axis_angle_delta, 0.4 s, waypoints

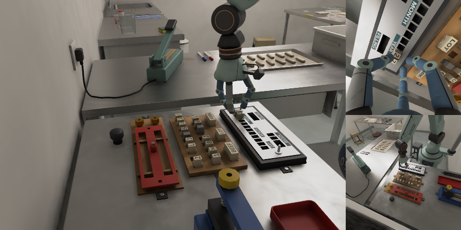R 337 -200 56, -10 2 -99, 99 10 -10, 26, tips 0 -32 147, 14 7 147, -13 8 146. Base. Camera 560 527 420, -6 -89 -46, -100 8 -3

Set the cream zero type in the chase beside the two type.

position: 8.3 -1.0 0.3; rotation: -0.14 -0.99 -0.01 2.9; gripper: 2.6; thumb: 0.0 0.0 0.0; index: 0.0 0.0 0.0; middle: 0.0 0.1 0.0
base: 0.0 0.0 0.0
